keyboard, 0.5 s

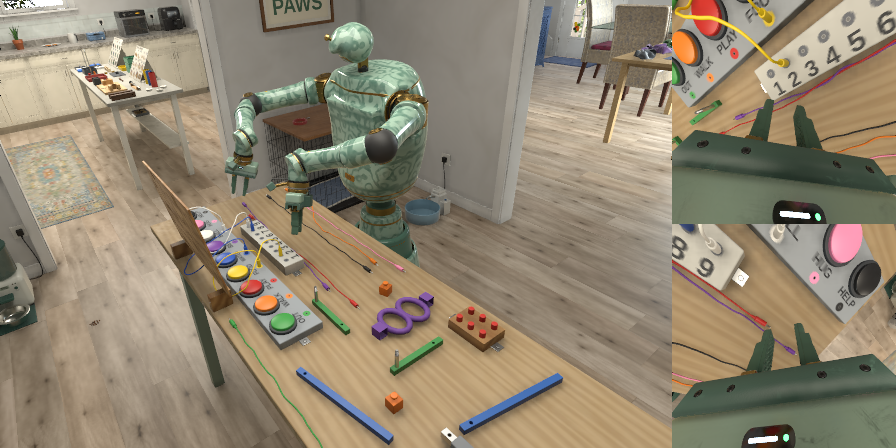R -406 714 1502, -27 96 0, -96 -27 3, 30. L -169 721 1213, -11 95 -30, 17 31 93, 29. Base. Camera 836, -3 50 86, 100 6 0

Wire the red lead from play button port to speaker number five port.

R> d8 f9 w3 i14 q10 l1 L> d54 f3 s75 k4 e12 l16
